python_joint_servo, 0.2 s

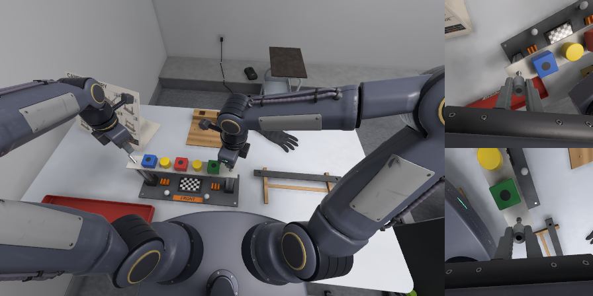R joints -5 26 45 117 -35 65 2, 308 -28 275, 0 0 -100, 93 -38 0, 18. L joints -35 3 -45 113 -20 63 -39, 351 314 294, 0 0 -100, -61 -79 0, 19. Torso joints 539. Base. Head 0 58. Camera 41 1 789, 53 0 -85, 0 -100 0
right.servo_j([-0.083, 0.453, 0.778, 2.044, -0.603, 1.131, 0.031])
right.gripper.move(0.018)
left.servo_j([-0.617, 0.044, -0.793, 1.976, -0.349, 1.096, -0.676])
left.gripper.move(0.019)
torso.move(0.539)
base.move(0.000, 0.000, 0.000)
head.move(0.002, 1.011)

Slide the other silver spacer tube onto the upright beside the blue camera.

right.servo_j([-0.086, 0.472, 0.762, 2.062, -0.627, 1.101, 0.046])
right.gripper.move(0.008)
left.gripper.move(0.008)
base.move(0.000, 0.000, 0.001)
head.move(0.002, 1.009)
